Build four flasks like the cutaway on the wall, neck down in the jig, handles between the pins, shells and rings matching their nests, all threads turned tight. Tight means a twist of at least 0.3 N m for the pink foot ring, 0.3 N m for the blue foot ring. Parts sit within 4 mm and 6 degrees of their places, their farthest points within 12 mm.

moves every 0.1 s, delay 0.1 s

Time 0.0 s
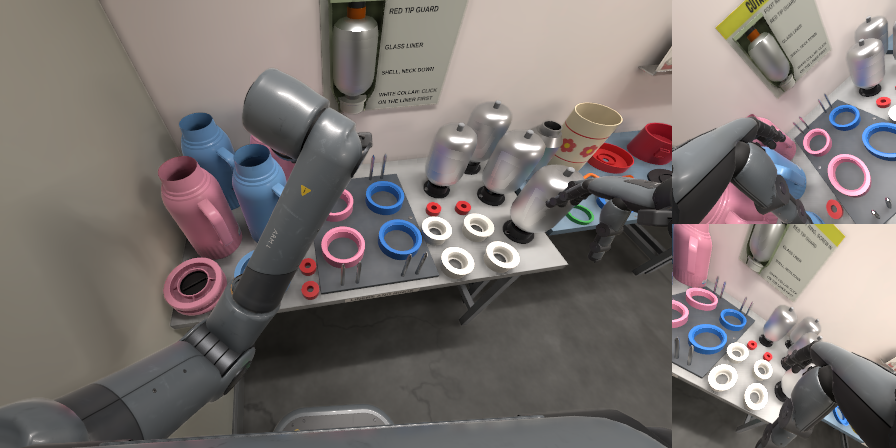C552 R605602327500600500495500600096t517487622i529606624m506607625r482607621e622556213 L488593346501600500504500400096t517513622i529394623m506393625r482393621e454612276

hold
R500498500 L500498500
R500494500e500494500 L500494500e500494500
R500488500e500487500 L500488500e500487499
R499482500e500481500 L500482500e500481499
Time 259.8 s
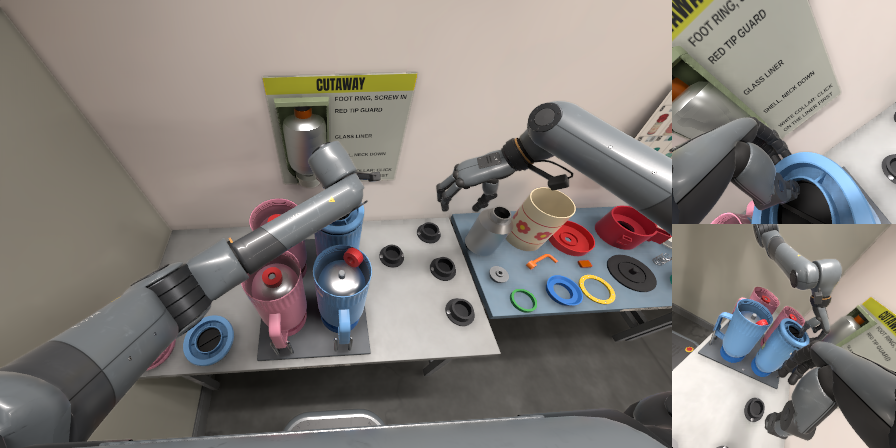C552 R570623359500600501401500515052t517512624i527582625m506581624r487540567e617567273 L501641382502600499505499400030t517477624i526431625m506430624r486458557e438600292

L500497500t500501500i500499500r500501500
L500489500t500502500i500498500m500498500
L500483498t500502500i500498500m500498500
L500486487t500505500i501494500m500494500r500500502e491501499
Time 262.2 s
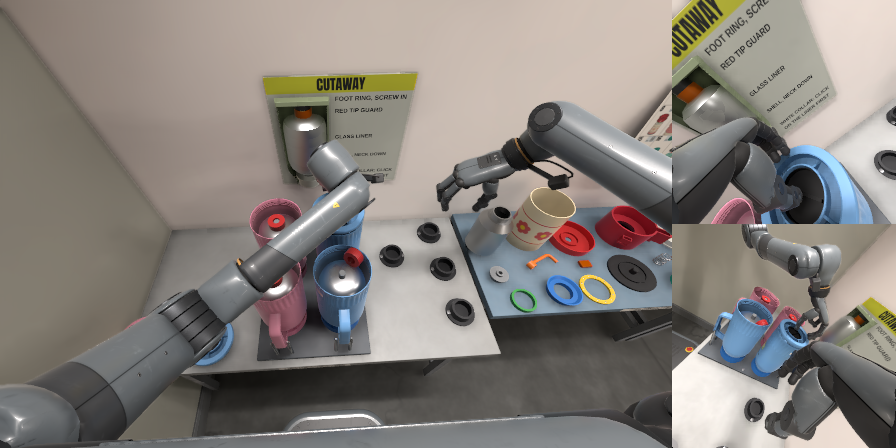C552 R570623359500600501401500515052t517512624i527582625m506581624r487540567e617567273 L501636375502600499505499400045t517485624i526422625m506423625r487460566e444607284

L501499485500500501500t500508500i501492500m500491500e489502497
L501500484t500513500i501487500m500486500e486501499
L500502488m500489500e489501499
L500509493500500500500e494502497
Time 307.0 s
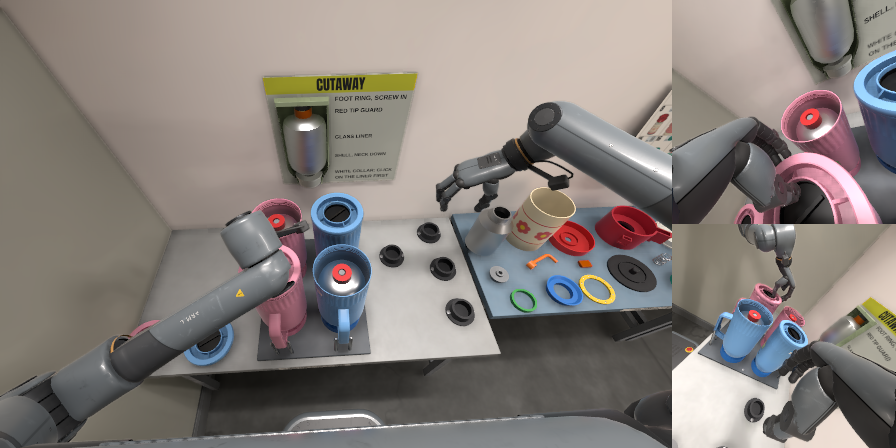C552 R570623359500600501401500515060t517508624i527585625m506585625r487540567e617566273 L456640338501600499554499416034t517480623i526429625m506429625r486458556e402610257

L512493482t500504500r500501505
L509497486t500503500r500500506
Lr500501506
Lr500501505
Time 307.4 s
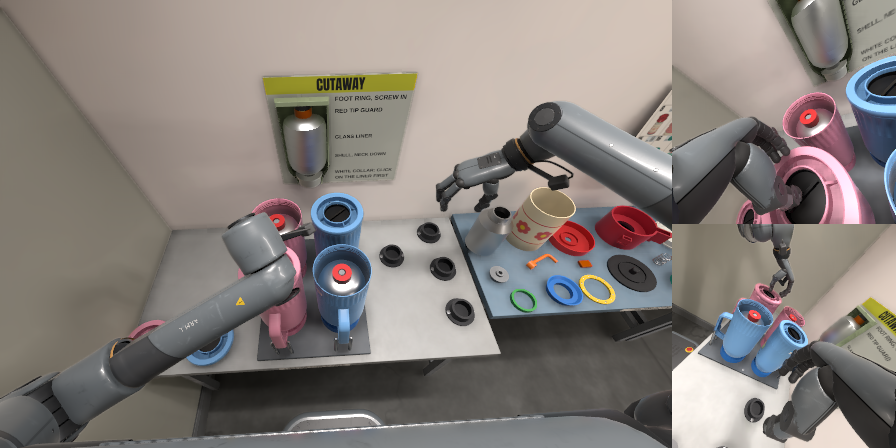C552 R570623359500600501401500515060t517508624i527585625m506585625r487540567e617566273 L459636332501600499554499416045t517484623i526422625m506423625r487459561e403610257

L500501501
Lr500500502
hold
hold
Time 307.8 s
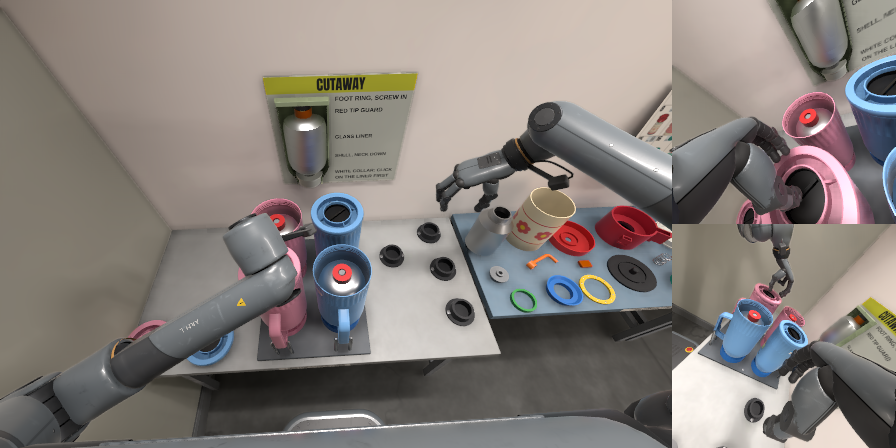C552 R570623359500600501401500515060t517508624i527585625m506585625r487540567e617566273 L459636332501600499554499416045t517484623i526422625m506422625r487460566e404611257

L505500493t500505500i500495500m500495500
L509500487t500511500i501489500m500489500
L509501487t500513500i501488500m500487500
L507502490i501491500
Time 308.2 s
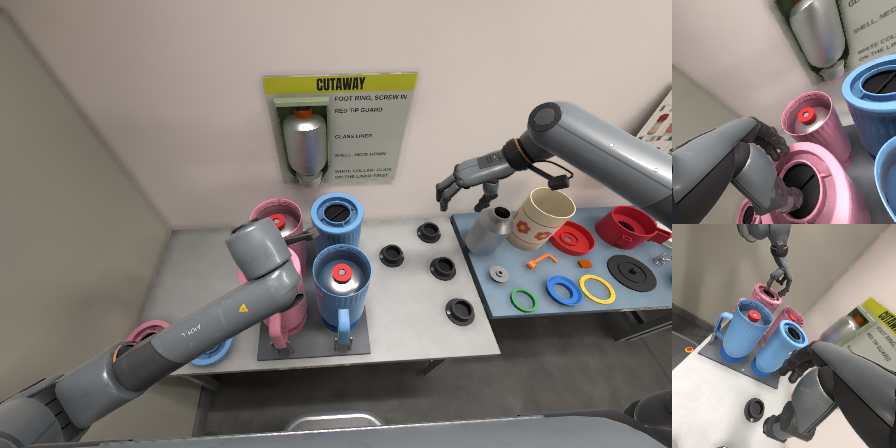C552 R570623359500600501401500515060t517508624i527585625m506585625r487540567e617566273 L461636329501600499554499416054t517488624i527418625m506418625r487459567e404611256

L504508494
L501514498500504501500
L499511500500522501500e474484493
L499505500500542500500e454468489
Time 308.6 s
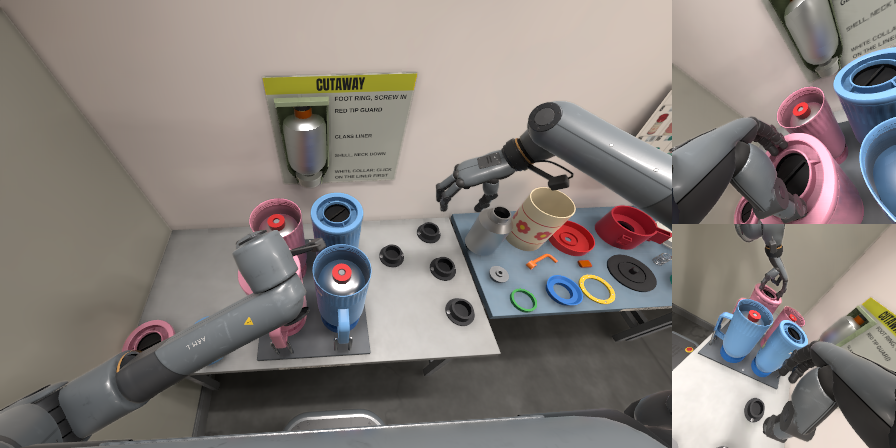C552 R570623359500600501401500515060t517508624i527585625m506585625r487540567e617566273 L463639327500600499552499415072t517497624i528409625m506409625r487459567e404612254

L499503499499553499500e449457487
L499503498499555499500t500502500
L500502499499554500500
L500502500499554500500t500503500
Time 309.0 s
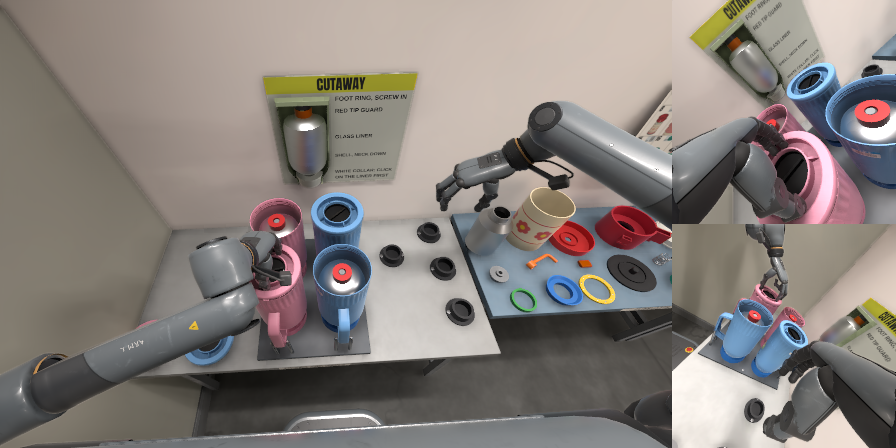C552 R570623359500600501401500515060t517508624i527585625m506585625r487540567e617566274 L463640327500600499484499401070t517496624i528409625m506409625r487459567e385595251

L500501501499551499500t500504500
L499501501499547499500i500499499
L498501501500544499500m500498500
L498501501500543500500t500504499m500497500
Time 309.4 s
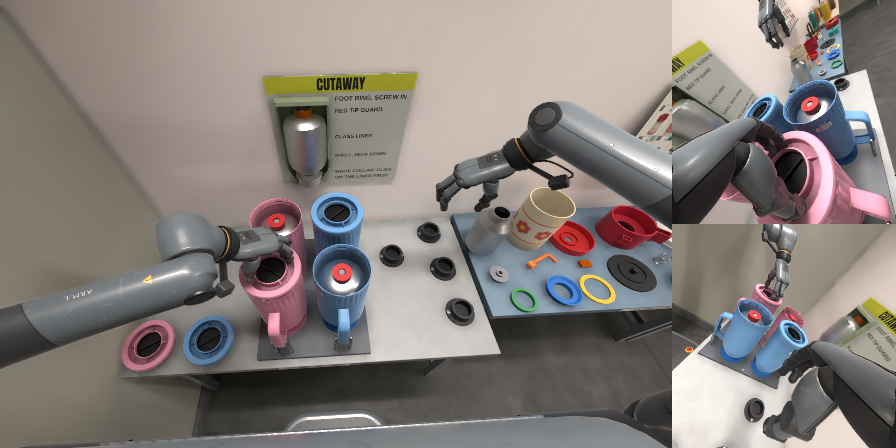C552 R570623359500600501401500515060t517508624i527585625m506585625r487540567e617566274 L463641326500600499420499439070t517497624i528410625m506410625r487459567e376574257

L499501502499544500500i500498500
L500501502499548500500i500498500
L501501501499552499500t499505499m500497500
L501501501499554499500
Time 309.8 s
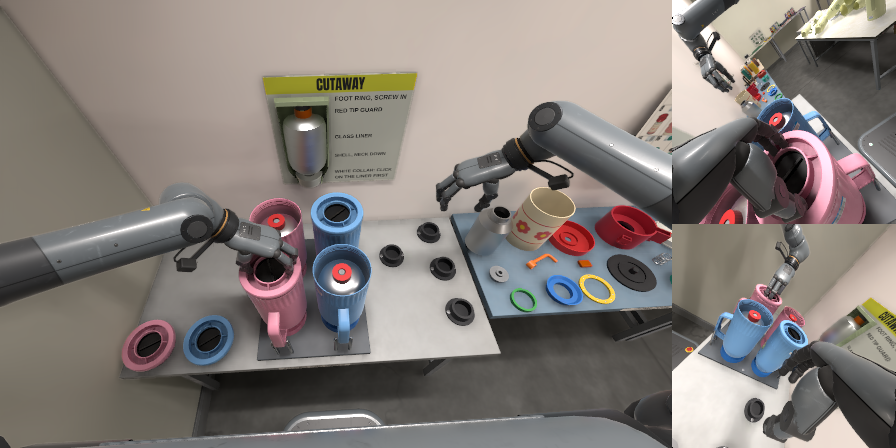C552 R570623359500600501401500515060t517508624i527585625m506585625r487540567e617566274 L462641327499600500400499502070t518496624i528409624m506410624r487459567e379568270

L502501501499555500500t498506500m500496500
L502501500499555501500i500498500
L502501500499555500500
L502501500500555500500m500495500e534502532
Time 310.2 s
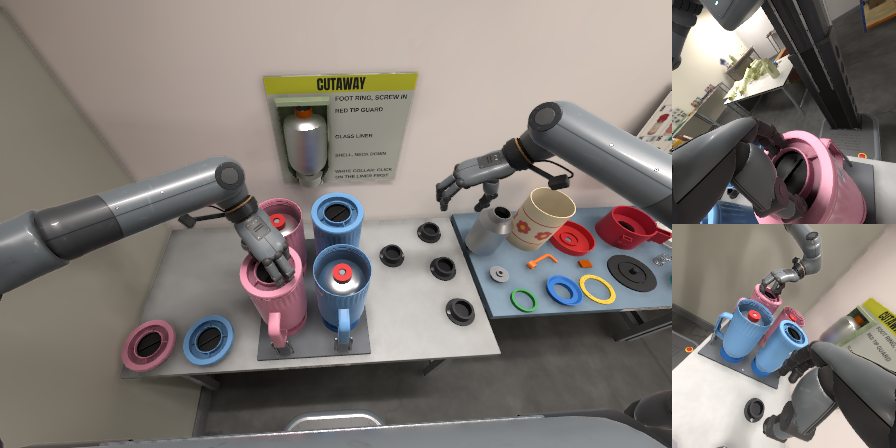C552 R570623359500600501401500515060t517508624i527585625m506585625r487540567e617566273 L463641327500600499433501574070t517497624i528410625m506410624r487459567e391573285

L501501500500554500500t499506499i500497500
L501501500500554501500m500495500e529488527
L502499500500550501500m500495500e525472527
L501492500500530501500e515468519
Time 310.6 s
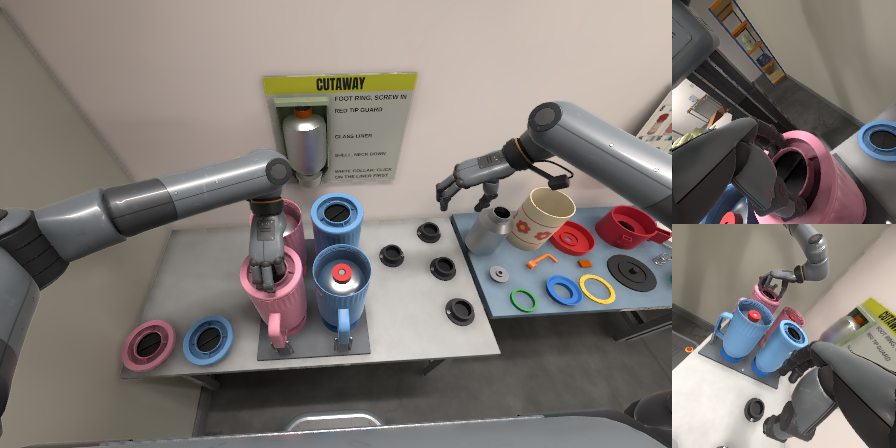C552 R570623359500600501401500515060t517508624i527585625m506585625r487540567e617566273 L462641327501600499507501600070t517496624i528409625m506409624r487459567e404571297

L501485500500505500500t499508498m500495500e503474508
L500488500500477500500e490485497
L498496499500456500500t501494501i500502500m500503500e480496488
R498499500 L497500500499447499500t501484502i500507501m500509500r500500497e472505479
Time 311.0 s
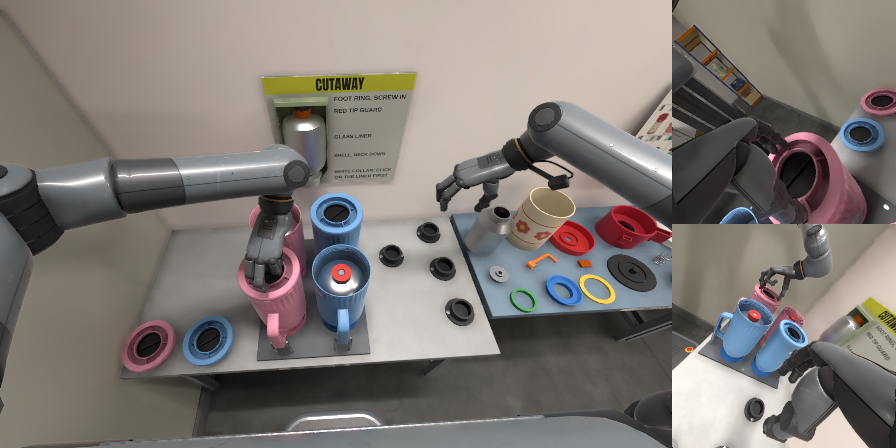C552 R570623359500600501401499515060t517508624i527585625m506585625r487540567e617566273 L463637327500600499518501598080t516503623i528407625m506405624r487459567e405561301

L498500500499446499500t501495501i500501500m500501500r500501500
L499500499500446500500t501491500i500504500m500503500r500500499
R501500499 L501500499500446500500t500505499i500497499m500498500r500500502
L501500499500446499500e468488466
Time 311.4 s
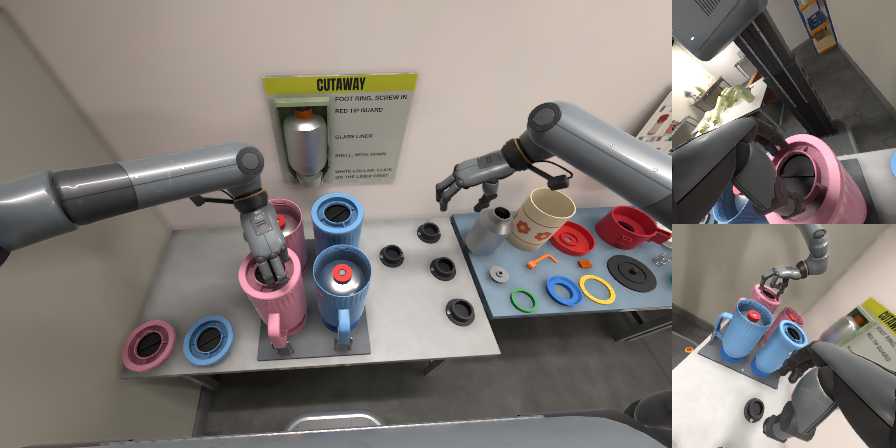C552 R570623359500600501401500515060t517508624i527585625m506585625r487540567e617566273 L463638326499600499443501582067t517493624i527411625m506409625r487460566e393562290

L500500500500446499500
L499500500500447500500t500503500i500499500
L499501499501452500500
L501506499501469499500
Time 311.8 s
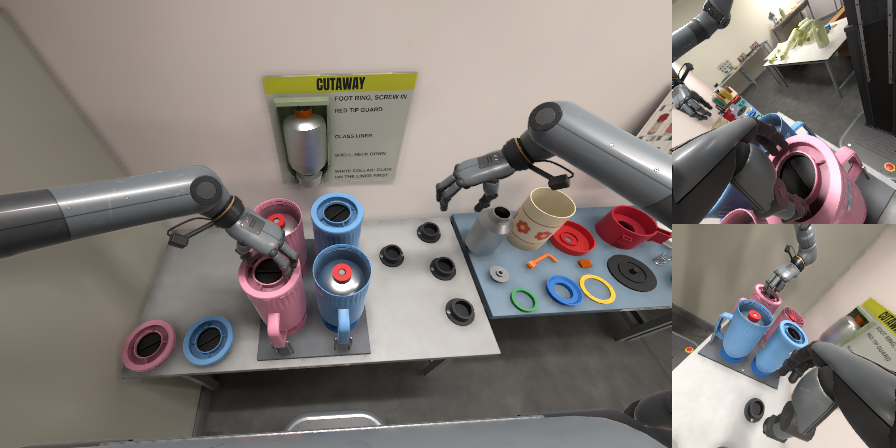C552 R570623359500600501401500515060t517508624i527585625m506585625r487540567e617566273 L463638327499600498401499515072t517497623i528409624m506409624r487460567e381556277

L502512499500491498500
L500512500500516499500
L500506501500535500500
L500503501500547500500
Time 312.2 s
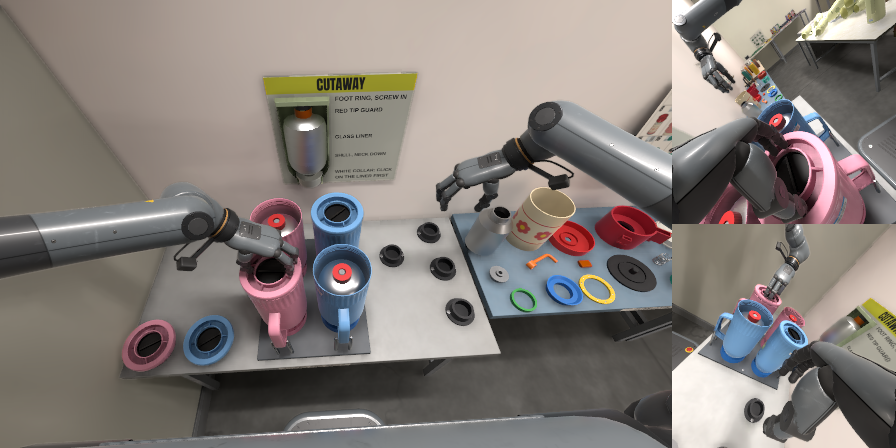C552 R570623359500600501401500515060t517508624i527585625m506585625r487540567e617566274 L463641327500600499400500499071t517497624i528409625m506409624r487460567e379557275

L501502500500552500500e526513534
L501502500500554501500
L501502500500555501500t499502500e535505537
L501502500500555501500m500498501
